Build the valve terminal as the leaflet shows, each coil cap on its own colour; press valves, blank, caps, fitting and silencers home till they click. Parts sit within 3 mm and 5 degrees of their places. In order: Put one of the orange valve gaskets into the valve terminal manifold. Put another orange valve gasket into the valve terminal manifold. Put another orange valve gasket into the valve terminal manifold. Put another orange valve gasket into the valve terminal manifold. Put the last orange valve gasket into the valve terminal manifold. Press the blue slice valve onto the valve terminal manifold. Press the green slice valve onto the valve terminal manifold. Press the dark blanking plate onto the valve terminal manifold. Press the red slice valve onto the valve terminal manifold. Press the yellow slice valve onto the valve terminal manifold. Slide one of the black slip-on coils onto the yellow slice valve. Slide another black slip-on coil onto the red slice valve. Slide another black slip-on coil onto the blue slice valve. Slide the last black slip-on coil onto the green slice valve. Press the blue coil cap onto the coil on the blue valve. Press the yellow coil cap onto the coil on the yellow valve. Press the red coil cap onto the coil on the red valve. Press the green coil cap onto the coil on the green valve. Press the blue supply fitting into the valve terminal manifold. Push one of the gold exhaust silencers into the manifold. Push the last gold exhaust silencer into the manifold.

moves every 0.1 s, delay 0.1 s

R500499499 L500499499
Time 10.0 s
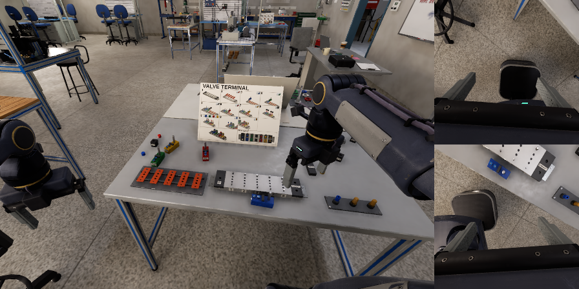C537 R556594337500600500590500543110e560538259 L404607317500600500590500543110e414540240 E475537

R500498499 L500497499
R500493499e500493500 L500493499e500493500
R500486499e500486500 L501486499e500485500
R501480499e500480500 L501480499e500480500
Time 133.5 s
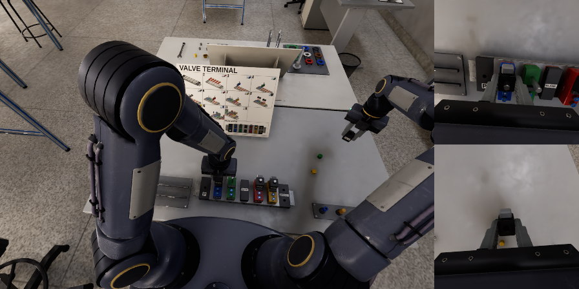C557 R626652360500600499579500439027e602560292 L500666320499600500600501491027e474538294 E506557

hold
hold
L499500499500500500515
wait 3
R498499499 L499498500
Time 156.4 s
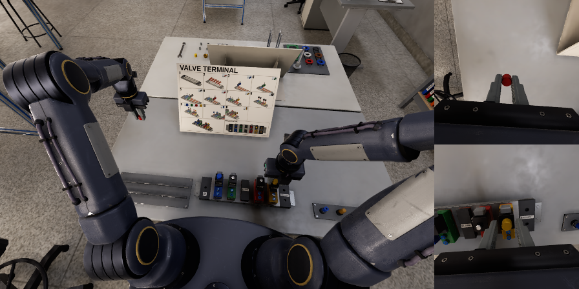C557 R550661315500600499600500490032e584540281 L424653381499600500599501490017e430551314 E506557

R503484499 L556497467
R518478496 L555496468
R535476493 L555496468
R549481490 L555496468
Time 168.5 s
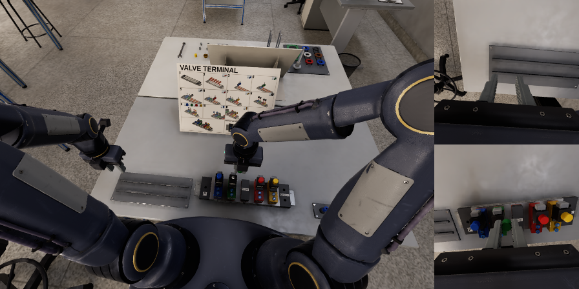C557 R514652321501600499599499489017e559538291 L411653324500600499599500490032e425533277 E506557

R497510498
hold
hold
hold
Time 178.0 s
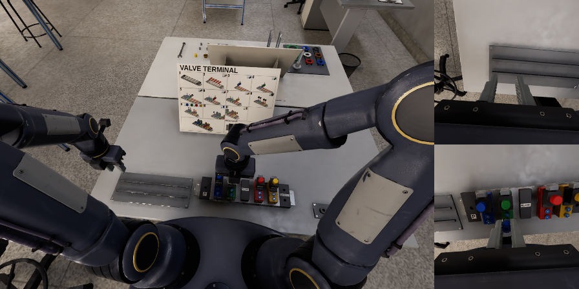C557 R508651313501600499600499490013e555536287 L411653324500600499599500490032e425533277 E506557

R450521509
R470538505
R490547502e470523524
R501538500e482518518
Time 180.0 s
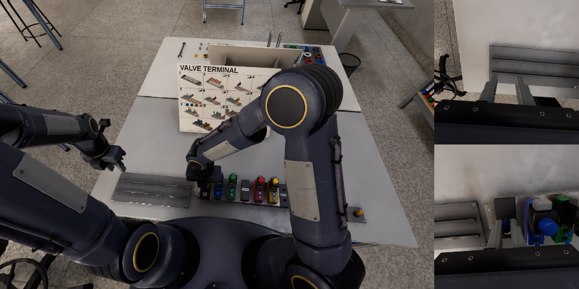C557 R488673317500600499600500490013e529550303 L411653324500600499599500490032e425533277 E506557

R501506499
R501506499
R501507499
hold
hold
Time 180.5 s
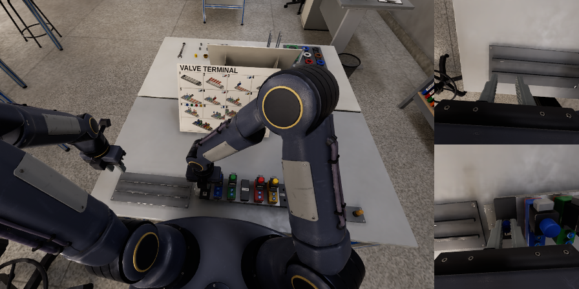C557 R487674317500600499600500490013e528550304 L411653324500600499599500490032e425533277 E506557

R501503499
R502501498
hold
R501502499
R501503499
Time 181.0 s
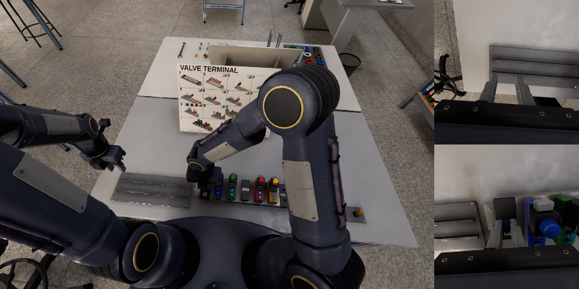C557 R488674317500600499600500490013e529550303 L411653324500600499599500490032e425533277 E506557

R501503499
R501502499
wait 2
R501504499
R501506499
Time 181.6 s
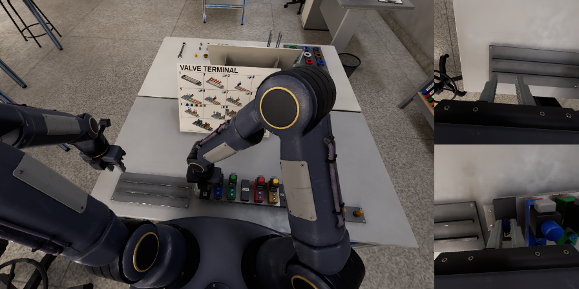C557 R488675317500600499600500490013e528551304 L411653324500600499599500490032e425533277 E506557

R501509499
R501511499
hold
hold
R502505499
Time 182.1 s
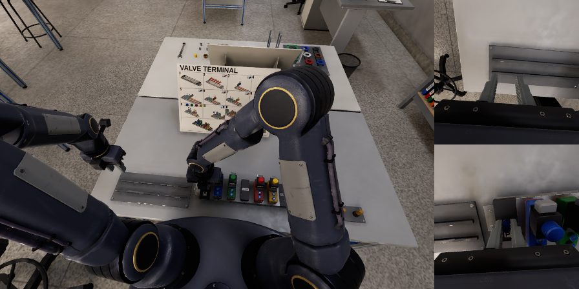C557 R487676317500600499600500490013e527551304 L411653324500600499599500490032e425533277 E506557

R502500498
R502499498
hold
hold
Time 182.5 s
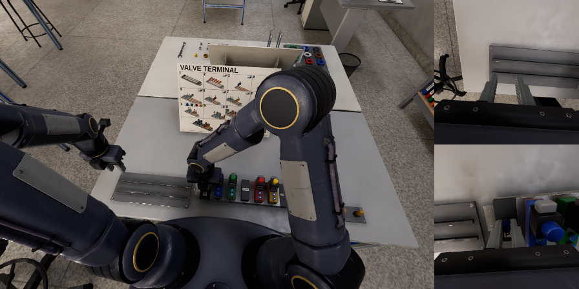C557 R488675317500600499600500490013e528551303 L411653324500600499599500490032e425533276 E506557

hold
R501499499500500500500
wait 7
R501499499500500500515
hold
hold
hold
hold
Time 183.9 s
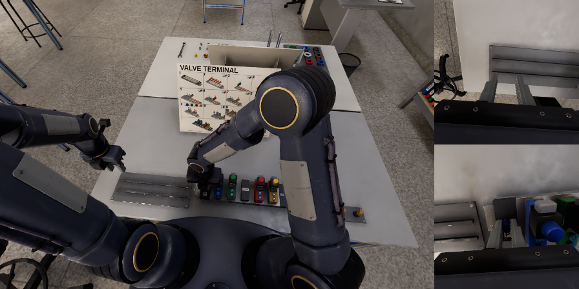C557 R488676317500600499600500490017e528551304 L411653324500600499599500490032e425533276 E506557

hold
hold
R500495499
R501486499
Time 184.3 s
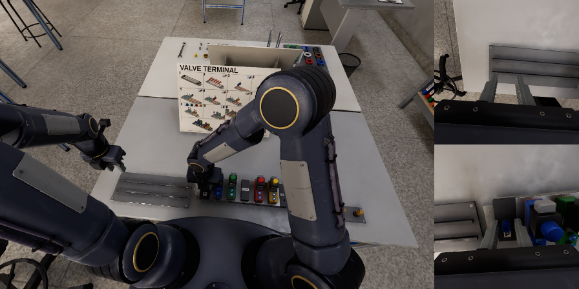C557 R488675317500600499600500490028e528550303 L411653324500600499599500490032e425533277 E506557

R501472499
R502458499
R509451497
R522451495
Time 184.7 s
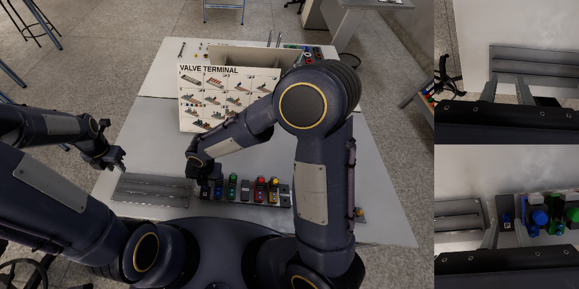C557 R488664317500600499600500490028e535545299 L411653324500600499599500490032e425533276 E506557

R538466492
R552485489500500499500
R561498488
R563504487
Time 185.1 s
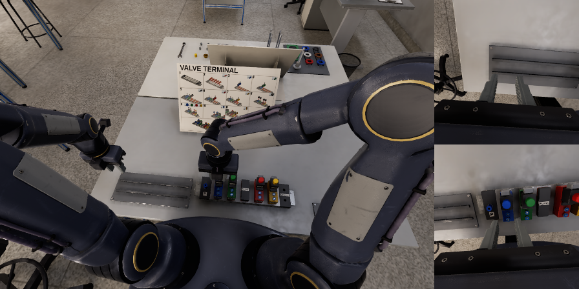C557 R506649313500600500600500490028e557535285 L411653324500600499599500490032e425533277 E506557

R563506487
R562507487
R562507487
R562506487
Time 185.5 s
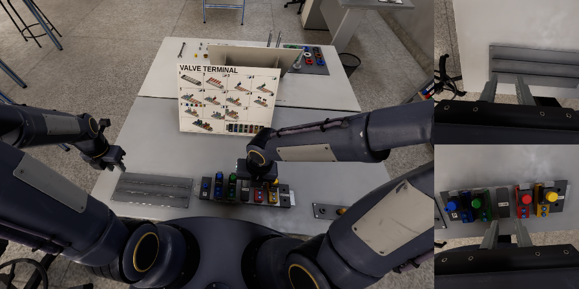C557 R533652308500600499600500490028e572533273 L411653324500600499599500490032e424533277 E506557

R561506487
R561506487
R562506487
R561506488
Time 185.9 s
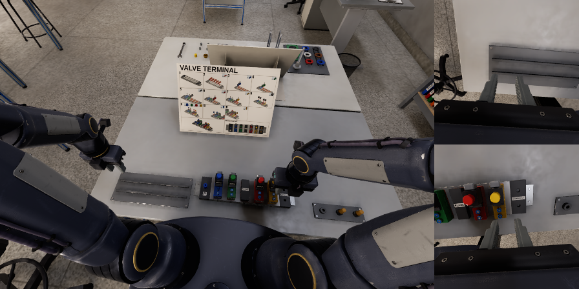C557 R560655303500600499600500490028e580533260 L411653324500600499599500490032e424533277 E506557

R562506488
R562506489
R562506488
R562506488
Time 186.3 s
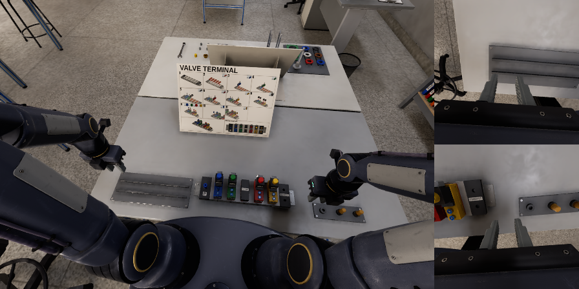C557 R583657299499600500600500490028e582533256 L411653324500600499599500490032e424533277 E506557

R557510489
R548517491
R531520495
R513519498
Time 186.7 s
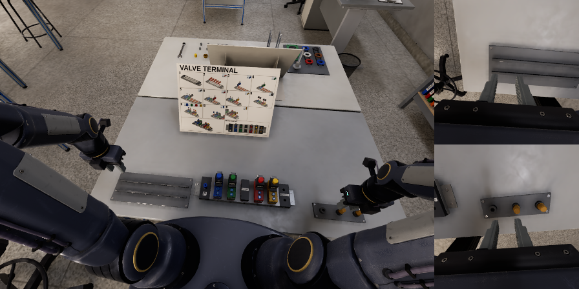C557 R607662294500600500600500490028e587536261 L411653324500600499599500490032e424533277 E506557

R503513499
hold
R500501499
hold
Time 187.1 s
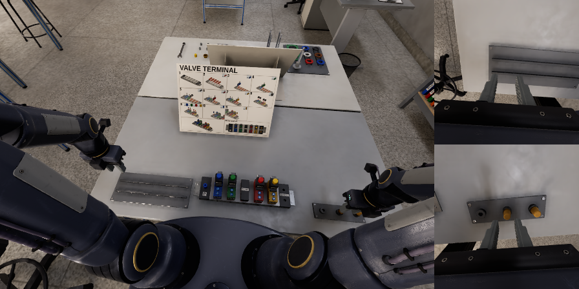C557 R610668294500600499600500490028e591539266 L411653324500600499599500490032e424533277 E506557

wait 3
R499499500
hold
hold
R500501499
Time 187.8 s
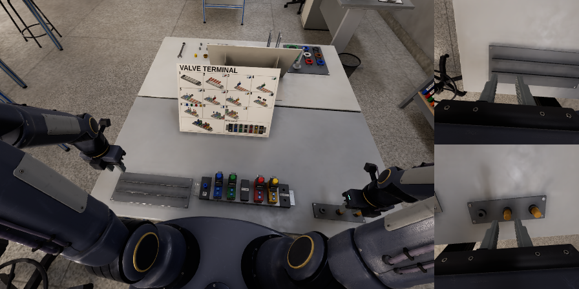C557 R610668294500600499600500490028e590539267 L411653324500600499599500490032e424533277 E506557

R501511501
R502520503
R501521502
R500515501500501500472
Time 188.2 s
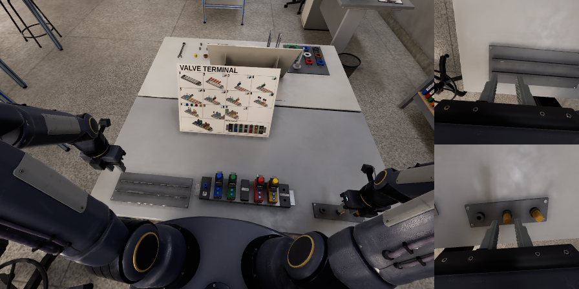C557 R610674295500600499600500490028e594543273 L411653324500600499599500490032e424533277 E506557

R500507499
R500501499
hold
hold
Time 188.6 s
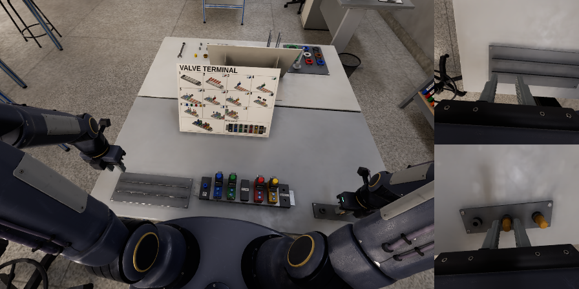C557 R610677295500600499599500489017e596544275 L411653324500600499599500490032e424533277 E506557

R500500499
R500499499
R500495499
R499489499
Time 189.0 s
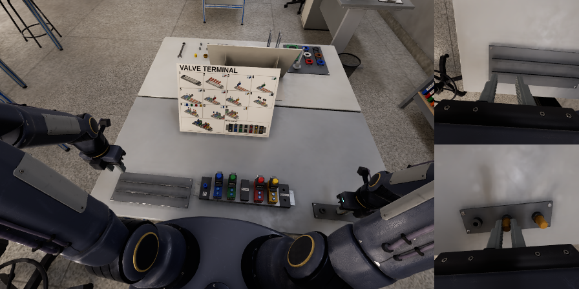C557 R610677295500600499599500489013e596544275 L411653324500600499599500490032e424533277 E506557

R495484500
R488481502
R472481505
R456484508
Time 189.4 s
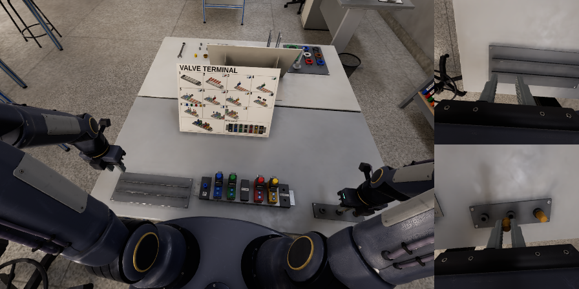C557 R604669296500600499599500489013e589539269 L411653324500600499599500490032e424533277 E506557

R447489510
R442492511
R441494511
R443497511
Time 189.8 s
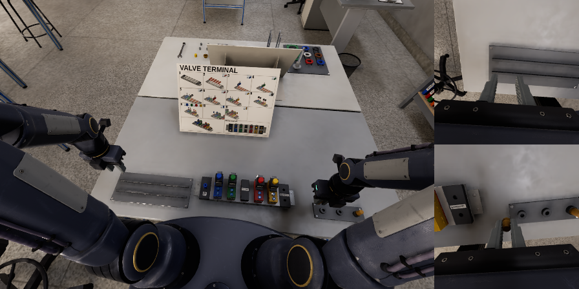C557 R580665301501600499599499490013e580535270 L411653324500600499599500490032e424533277 E506557

R448503510
R455509508
R472513504
R488513502
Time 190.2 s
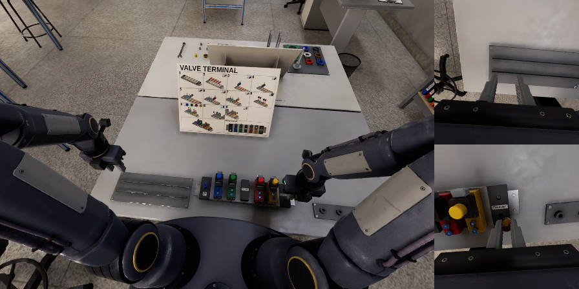C557 R562668305501600499599499490013e571536281 L411653324500600499599500490032e425533277 E506557

R498509500
hold
hold
hold
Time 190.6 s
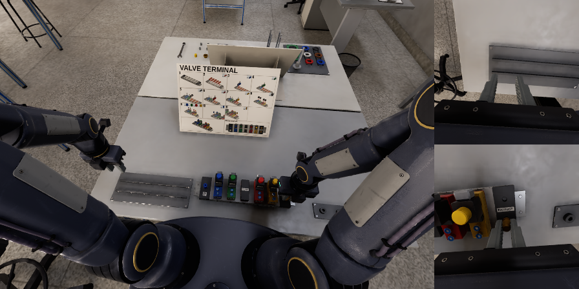C557 R561671305500600499599500489013e570537285 L411653324500600499599500490032e424533277 E506557

R500502499
R500505498
R500506498
R500506499
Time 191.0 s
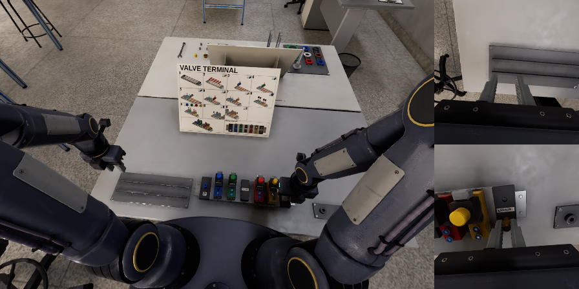C557 R561673304500600499599500489013e569538287 L411653324500600499599500490032e424533277 E506557

R500506499
R500506499
hold
hold
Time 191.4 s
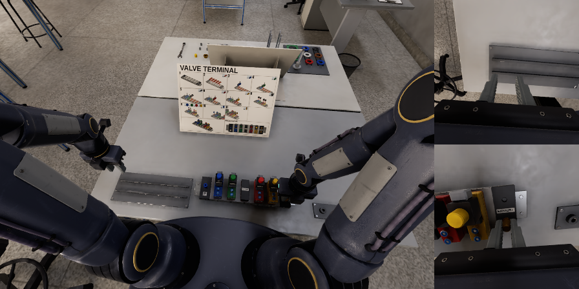C557 R562673305501600499599499489013e568538289 L411653324500600499599500490032e425533277 E506557

hold
R500501499
hold
R500502499
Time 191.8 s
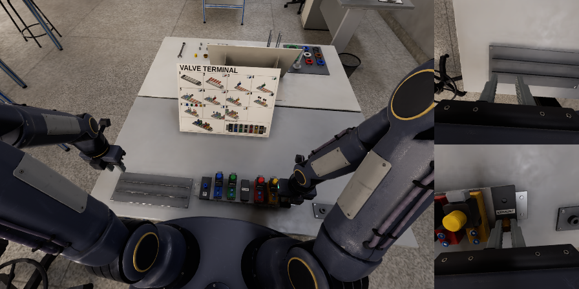C557 R561675304500600499599500489013e567539291 L411653324500600499599500490032e424533277 E506557

R500504499
R500506499
R500507499
hold
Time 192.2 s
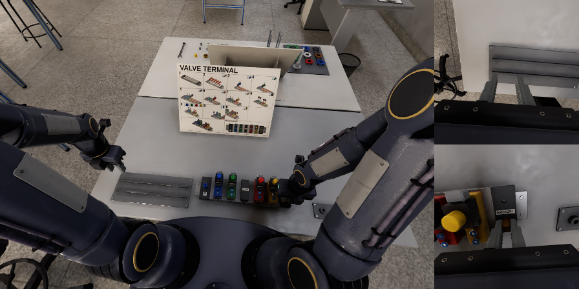C557 R561675305501600499599499489013e567540292 L411653324500600499599500490032e425533277 E506557

hold
R500502499
R500499499
R500498499
hold
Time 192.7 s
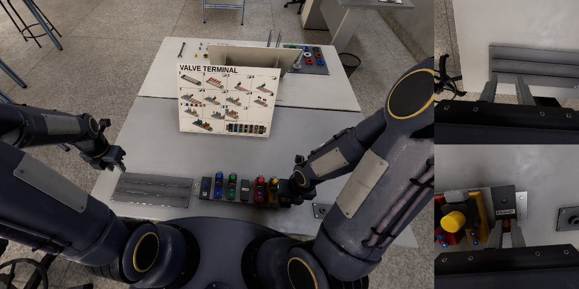C557 R561675304500600499599500489013e567540291 L411653324500600499599500490032e424533277 E506557

hold
R500499499
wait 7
R500500499500500500515
hold
hold
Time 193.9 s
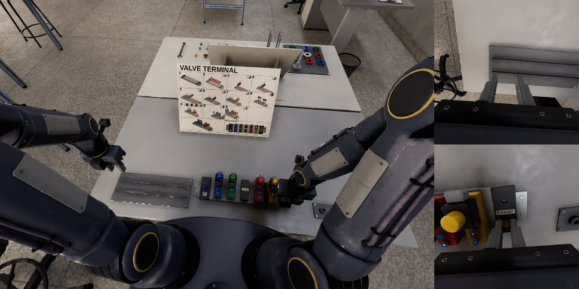C557 R561675304500600499599499489014e567540291 L411653324500600499599500490032e424533277 E506557

hold
R500497499
R500490499
R502481499
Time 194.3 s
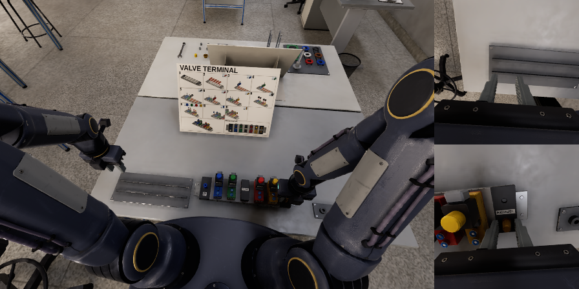C557 R561675304500600499599499489028e567539291 L411653324500600499599500490032e424533277 E506557

R506468498
R515462497
R535474493
R552490489500500500500
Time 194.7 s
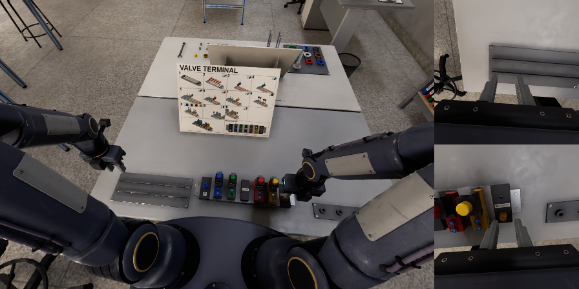C557 R564663304500600500599500490028e574533272 L411653324500600499599500490032e424533277 E506557

R559498488
R562500488
R562501487
R561501487
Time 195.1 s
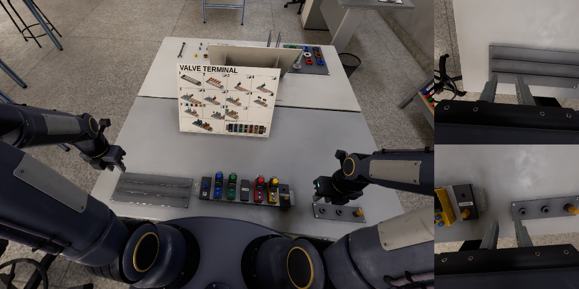C557 R592660299500600500599500490028e582534261 L411653324500600499599500490032e424533277 E506557

R561500487
R559502488
R551509489
R538516492
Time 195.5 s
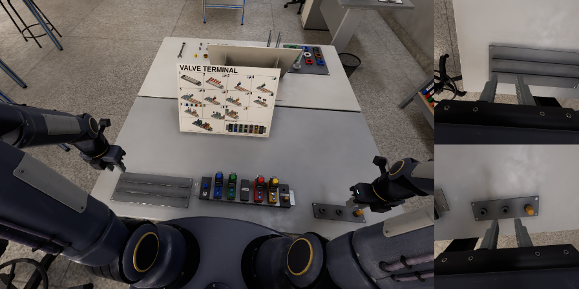C557 R617661294500600500599500489028e589537265 L411653324500600499599500490032e424533277 E506557

R521518495
R506516498
R500509499
R499502499
